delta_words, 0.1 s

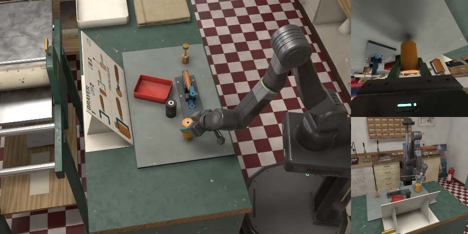R 62 1400 1022, -53 74 42, -62 0 -79, 44. Base. Camera 1492, 1 80 60, 100 -1 0

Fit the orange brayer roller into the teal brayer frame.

R right 17 down 2 away 50 cw 13 tipleft 1 close 10 B500500500
